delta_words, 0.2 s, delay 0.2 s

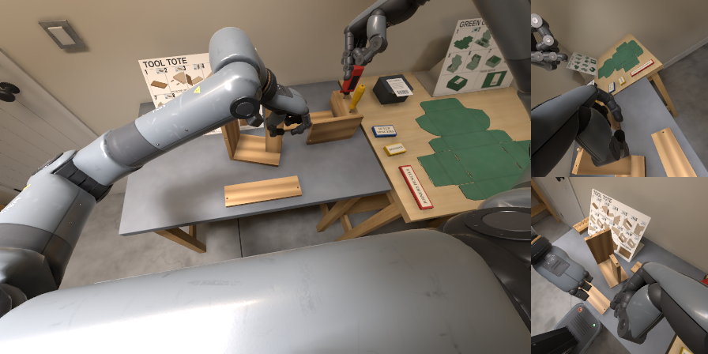R 178 272 388, -18 78 -60, -45 48 76, 0, tips 23 43 81, 23 47 124, 6 44 75, -13 40 67. L 52 390 330, -1 100 1, -94 -1 -33, 5, tips 17 -32 107, 25 -61 109, 6 -44 74, -13 -40 66. Base. Head -9 62. Camera 698, 0 88 47, 100 0 0

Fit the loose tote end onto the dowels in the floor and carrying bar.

R left 1 down 3 away 8 tipaway 0t501500499i500501500m500500500r500500500 L left 1 down 3 away 7 tipaway 0 open 1t500500500i500500500m500500500r500500500 B498500500
